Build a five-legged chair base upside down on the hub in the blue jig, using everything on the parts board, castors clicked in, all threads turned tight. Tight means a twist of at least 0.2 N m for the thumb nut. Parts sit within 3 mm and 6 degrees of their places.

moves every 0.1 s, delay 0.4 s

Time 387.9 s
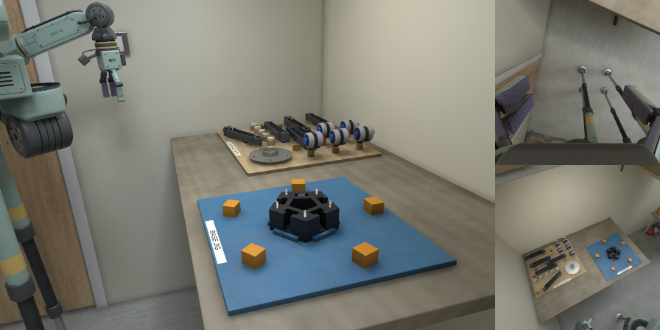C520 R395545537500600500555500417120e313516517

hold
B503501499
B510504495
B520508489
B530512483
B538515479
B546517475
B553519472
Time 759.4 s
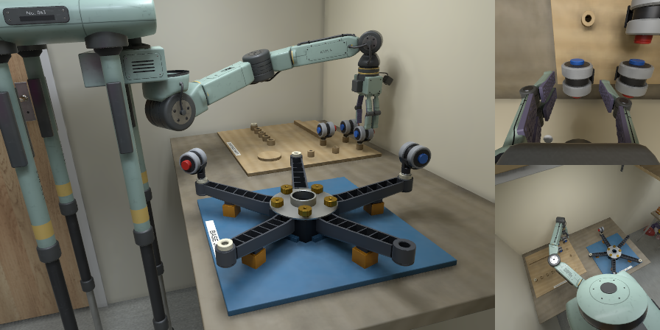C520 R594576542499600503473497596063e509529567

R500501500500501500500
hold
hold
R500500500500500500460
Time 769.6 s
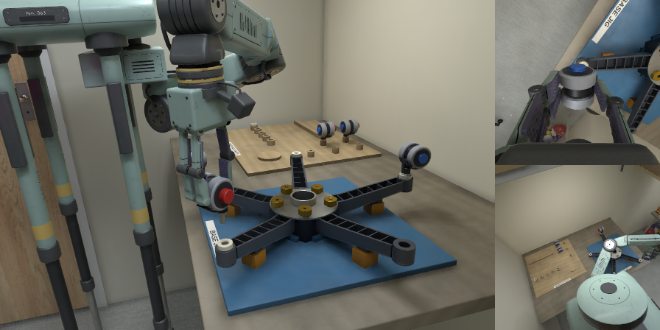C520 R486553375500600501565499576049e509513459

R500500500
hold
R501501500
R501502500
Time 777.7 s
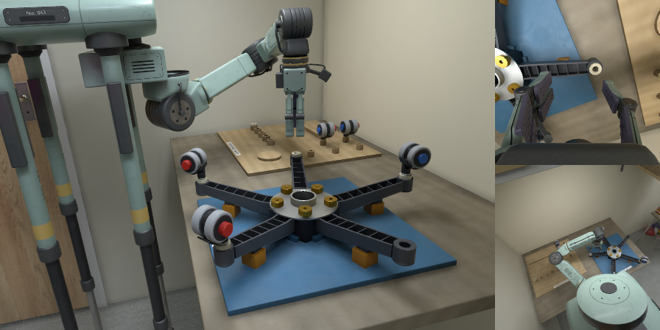C520 R531559480500600501515499599072e509521564

R527511559501491500500e471496518
R526510558501491500500e476498514
R526509557501491499500e483506512
R526511557501491499500e489510510
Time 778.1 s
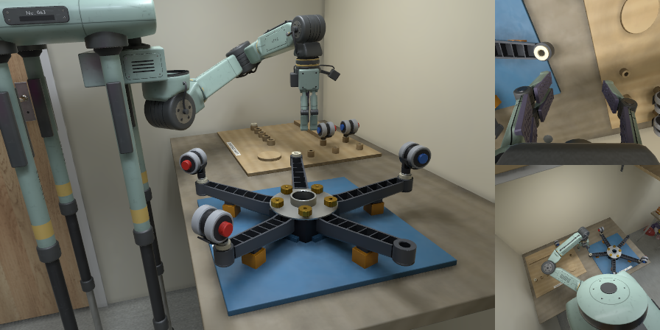C520 R542563506500600502501498600072e495524578

R525511556501492500500e493509507
R523510550501493500500e497508504
R521510544501493499500e500507502
R515507530501495499500e500504501
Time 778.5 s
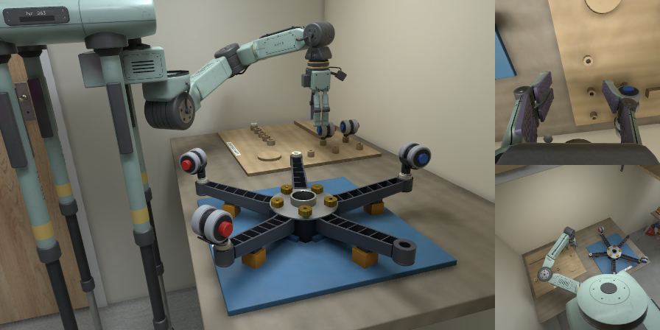C520 R554568532499600502487498599072e484525585

R509504518501497499500
R505501507
hold
R501500499500500500500
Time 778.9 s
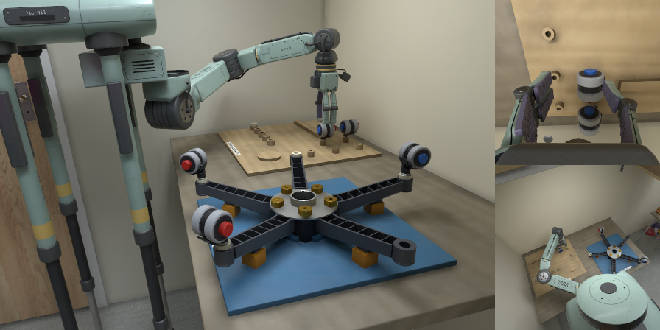C520 R563572555499600502476497597072e482528587

hold
R500501500500500500491
R500505500
R499509499
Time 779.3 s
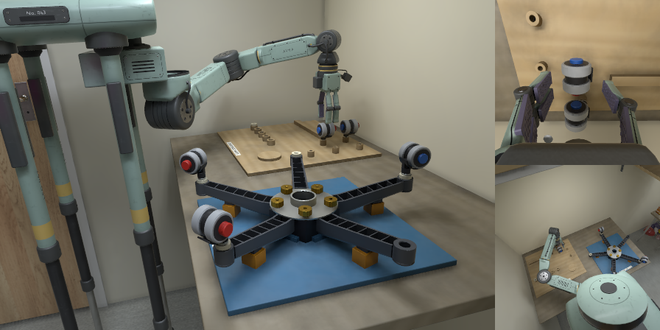C520 R566573560499600503473497596072e483529588

R499515499
R500519499
R500516500
R500510500e497503502
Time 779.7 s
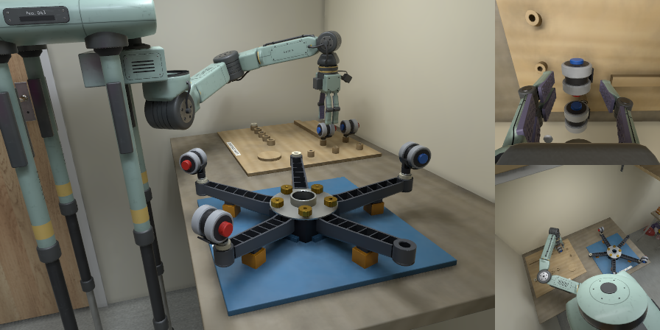C520 R566575560499600503473497596063e483530588

Re498500501
hold
hold
R500500500500501500500
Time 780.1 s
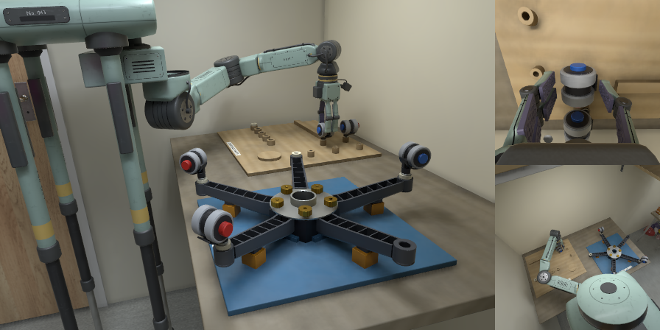C520 R566581559499600503473497596063e482534589

hold
hold
R500500500500500500460
R500500500500500500460
R500500500500500500460
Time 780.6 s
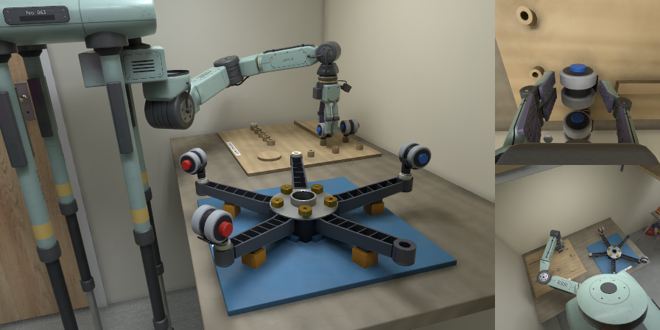C520 R566582559499600503474497596063e482534589

R500500500500500500460
R500500499499500500460
R500500499500500500490
R500500499500500500490
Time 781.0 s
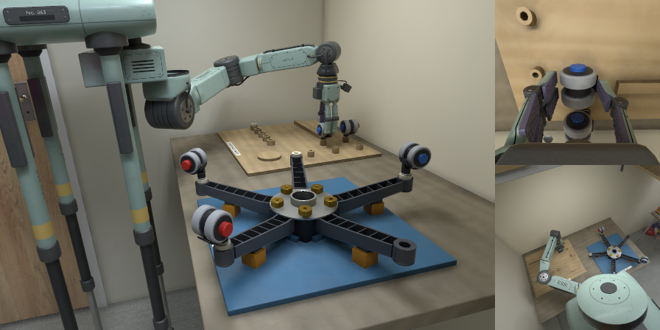C520 R566582559499600503474497597053e482534589

R500500499500500500490
hold
R500497499
R500494499
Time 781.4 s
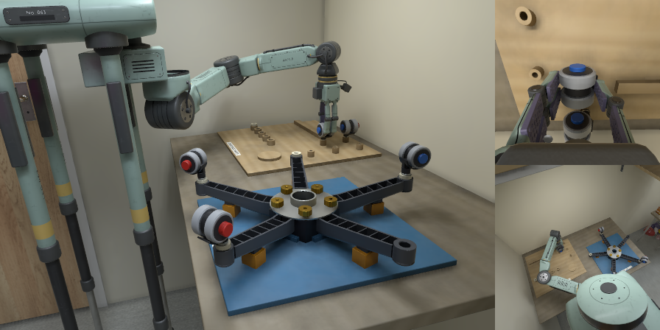C520 R566582559499600503474497597049e482534589

R500487499
R500482499499499500500e499490498
R498479497499496500500e499487497
R496479493499492500500e499488497
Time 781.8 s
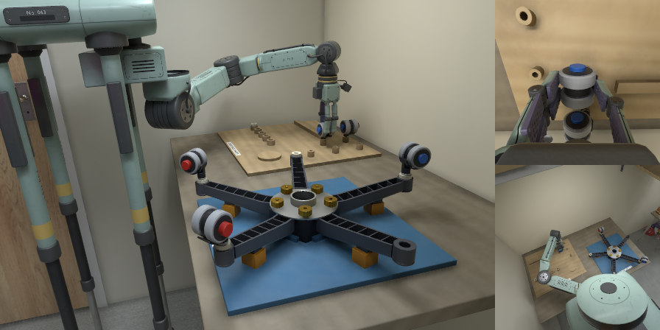C520 R566581559499600503474497597049e482534589

R494482488500485500500e499488497
R491485483500479500500e499488497
R489487478500474500500e497487497
R488489475499471500500e496486497
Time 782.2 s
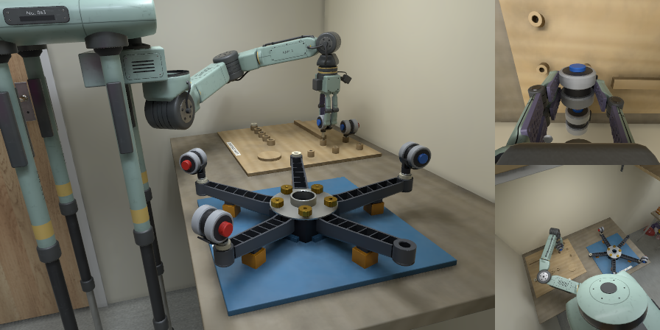C520 R565573558499600502470498595049e482530588

R487490475499471500500e496486497
R487490475500470500500e496485496
R487491474500469500500e497484495
R488491474499470500500e497483494
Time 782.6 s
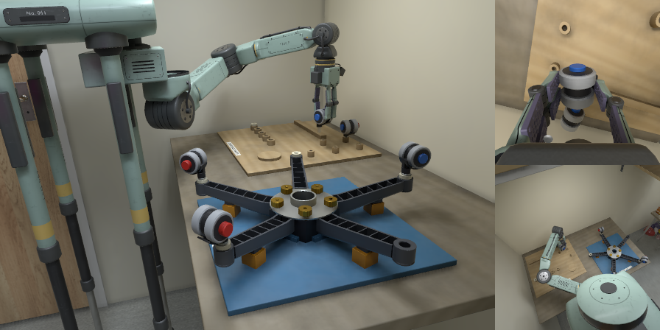C520 R561567550499600502439498579049e481524587

R487491475499470500500e499491496
R487491475499470500500e502498498
R487492474500469500500e503495496
R487492474500469500500e505498496
